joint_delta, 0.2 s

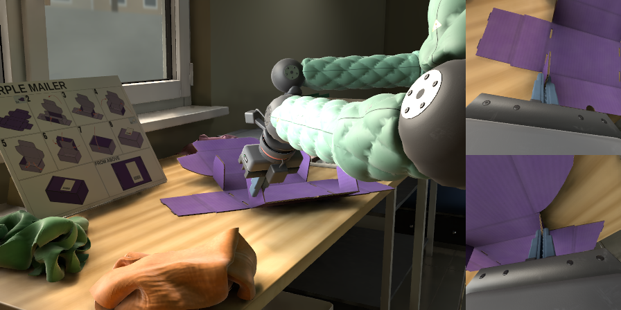R joints 50 9 -77 81 65 -93 74, 661 160 62, -26 2 -96, -13 -99 1, 2. L joints -35 37 2 127 20 -49 17, 464 410 49, 63 -8 -78, -12 -99 0, 2. Torso joints 856. Base. Camera -462 1002 338, 85 -49 -19, -50 -87 0

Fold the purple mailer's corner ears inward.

R503523463591388529572498 L600551453492589284522498
